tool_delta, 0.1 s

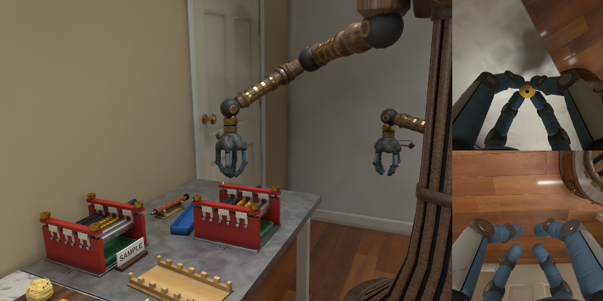R 802 584 1881, 0 100 0, -96 0 -27, 31, tips 0 -25 178, 26 0 179, 0 26 178, -26 0 179. L 8 479 1591, 0 100 0, 25 0 97, 20, tips 0 19 178, 20 0 179, 0 -20 178, -19 0 178. Base. Camera 1309, -1 23 97, 100 3 0

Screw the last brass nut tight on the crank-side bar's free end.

R500500500500500500500t500500500i500500500m500500500r500500500 L493453482500500458485t500491495i486500493m500513494r514501492 B500500500
